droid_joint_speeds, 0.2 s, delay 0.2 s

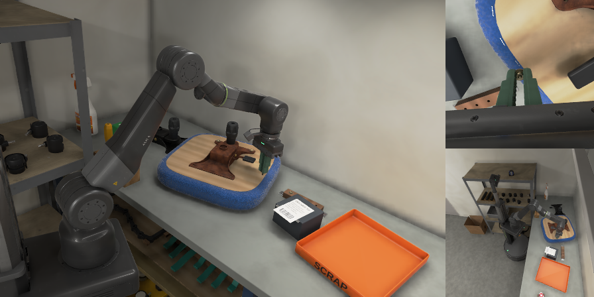R joints -11 48 60 0 72 5, 673 49 1057, 0 0 -100, -9 100 0, 9. Torso joints 533. Base. Camera -21 -822 1711, 45 76 -47, 88 -46 9

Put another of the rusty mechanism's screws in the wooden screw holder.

[0.19, 0.51, -0.82, -0.04, 0.33, -0.04, 0.94, 0.000, 0.000, 0.000, 0.00]
